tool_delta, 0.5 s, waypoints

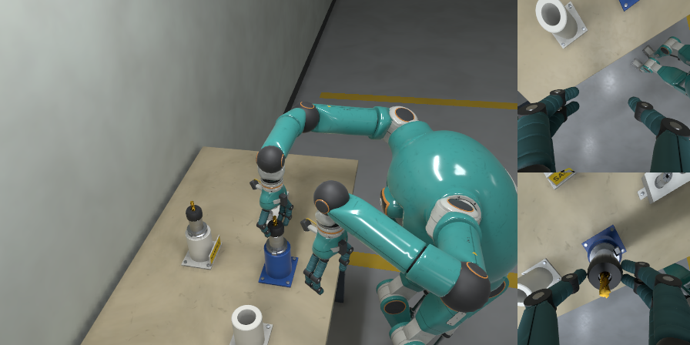R -26 973 1047, 0 100 0, 66 0 75, 49, tips 0 -34 145, 12 32 147, -12 33 147. L 99 891 780, 0 100 0, 76 0 65, 70, tips 0 44 146, 12 -43 147, -12 -43 147. Base. Camera 1163, -4 60 80, 100 7 0

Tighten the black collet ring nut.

R501500501500500531479t500519496i500485497m500484497 L500500500500500500501t500500500i500500500m500500500 B500500500
